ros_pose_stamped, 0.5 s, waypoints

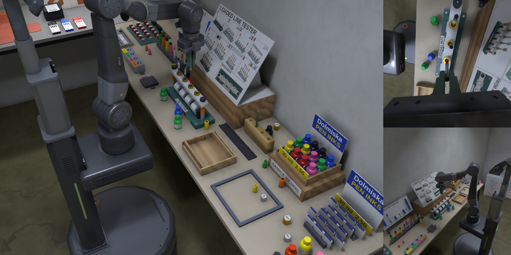R 441 68 258, 0 1 -100, 96 26 0, 8. Base. Camera -170 -1174 1088, 33 68 -65, 89 -45 -1
pose: {position: {x: 0.4415, y: 0.0682, z: 0.2579}, orientation: {x: -0.607, y: -0.795, z: -0.005, w: 0.006}}
gripper: {position: 0.0083}
base: {forward: 0.0000, left: 0.0000, turn_left: 0.000}

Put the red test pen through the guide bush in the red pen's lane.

pose: {position: {x: 0.4413, y: 0.0691, z: 0.2161}, orientation: {x: -0.606, y: -0.795, z: -0.005, w: 0.005}}
gripper: {position: 0.0058}
base: {forward: 0.0000, left: 0.0001, turn_left: 0.000}
